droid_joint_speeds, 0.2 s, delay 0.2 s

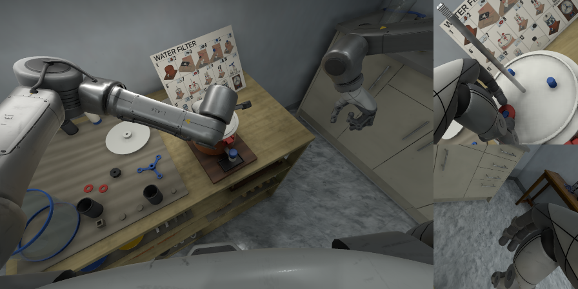R joints 89 79 -107 99 -94 96 -24, 490 -466 205, 0 0 -100, -51 -86 0, 42, tips 14 22 134, 26 79 135, 7 80 135, -11 44 71. L joints 78 27 -91 118 44 -102 131, 555 -21 159, 0 1 -100, -93 -37 0, 12, tips 16 -31 123, 18 -70 123, 7 -48 70, -11 -45 62. Torso joints 783. Base. Head -6 56. Camera 127 -10 670, 56 -5 -83, -10 -100 0

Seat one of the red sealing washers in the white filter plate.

[0.00, 0.00, 0.00, 0.00, 0.00, 0.00, 0.00, 0.59, 0.000, 0.000, 0.000, 0.000, 0.000, 0.000, 0.000, 0.000, 0.000, 0.000, 0.000, 0.000, -0.03, -0.01, -0.03, -0.03, -0.04, 0.02, 0.00, 1.00, 0.000, 0.000, 0.000, 0.000, 0.000, 0.000, 0.000, 0.000, 0.000, 0.000, 0.000, 0.000, 0.000, 0.000, 0.000, 0.00, 0.00, 0.00]
